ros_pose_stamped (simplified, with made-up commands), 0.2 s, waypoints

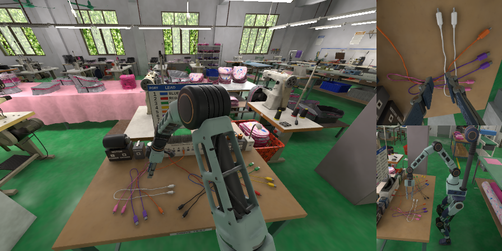R 486 292 125, -5 34 -94, -99 -15 0, 30. Base. Head -6 32. Camera 9 126 724, 84 -9 -53, -10 -99 0
pose: {position: {x: 0.4858, y: 0.2921, z: 0.1251}, orientation: {x: -0.745, y: 0.643, z: 0.132, w: 0.117}}
gripper: {position: 0.0300}
base: {forward: 0.0000, left: 0.0000, turn_left: 0.000}
head: {pan: -0.102, tilt: 0.563}

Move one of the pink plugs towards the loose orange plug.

pose: {position: {x: 0.4515, y: 0.3325, z: 0.1203}, orientation: {x: -0.844, y: 0.505, z: 0.156, w: 0.092}}
base: {forward: 0.0002, left: 0.0000, turn_left: 0.000}
head: {pan: -0.101, tilt: 0.561}
